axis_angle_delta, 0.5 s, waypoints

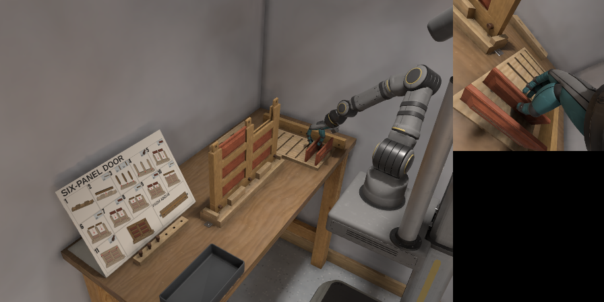R 408 -222 71, 0 0 -100, 100 0 0, 22, tips 12 22 104, 18 57 106, 3 57 105. Base. Camera -109 1132 979, 49 -67 -56, -81 -59 0

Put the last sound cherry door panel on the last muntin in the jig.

position: 0.0 0.0 -0.1; gripper: 0.6; thumb: 0.1 0.9 0.0; index: 0.0 -0.7 0.0; middle: 0.0 -0.8 0.0
base: 0.0 0.0 0.0
